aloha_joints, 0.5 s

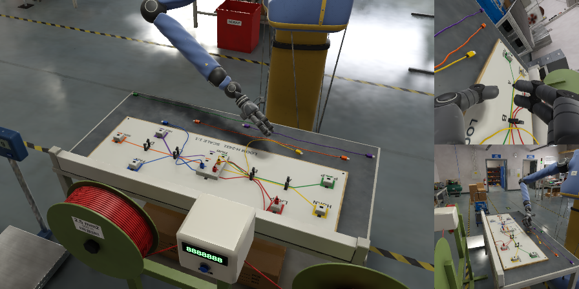R joints 48 62 -99 116 11 -9 88, 641 -147 132, 56 69 -46, 68 -6 73, 27, tips 0 -25 159, 15 24 160, -15 24 160. Torso joints 924. Base. Camera 1975 -197 1184, -76 -10 -64, -13 99 0
[0.834, 1.090, -1.733, 2.021, 0.192, -0.165, 1.534, 0.18, 0.000, -0.025, 0.159, 0.015, 0.024, 0.160, -0.015, 0.024, 0.160, 0.924, 0.000, 0.000, 0.000]

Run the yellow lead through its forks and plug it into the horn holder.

[0.900, 0.960, -1.715, 2.053, -0.112, -0.388, 2.129, 0.18, 0.000, -0.026, 0.159, 0.015, 0.024, 0.160, -0.015, 0.024, 0.160, 0.921, 0.000, 0.000, 0.000]
